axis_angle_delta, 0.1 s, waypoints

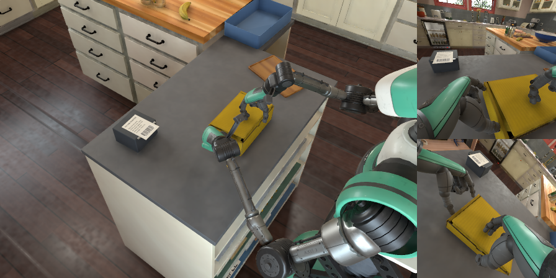R 509 -91 965, -17 -2 -99, 97 16 -17, 53, tips 15 13 125, 24 81 125, 6 80 125, -10 41 64, -22 39 58. L 568 31 937, 2 -67 -75, -100 -2 0, 55, tips 15 1 125, 15 -95 125, 6 -44 74, -10 -40 66, -21 -39 59. Base. Camera 125 715 1871, 39 -52 -76, -81 -59 0

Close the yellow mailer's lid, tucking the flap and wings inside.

right position: 0.2 0.1 -0.2; rotation: 0.30 -0.95 -0.04 0.5; gripper: 4.0; thumb: 0.0 0.8 -0.1; index: 0.0 -0.9 0.0; middle: 0.0 -0.8 0.0; ring: 0.0 0.0 0.2; little: 0.1 0.0 0.2
left position: -0.1 -0.1 0.0; rotation: 0.13 0.39 -0.91 0.6; gripper: 5.6; thumb: -0.1 0.0 0.0; index: 0.0 -0.1 0.0; middle: 0.0 0.0 0.0; ring: 0.0 0.0 0.0; little: 0.0 0.0 0.0
base: -0.1 0.0 0.0
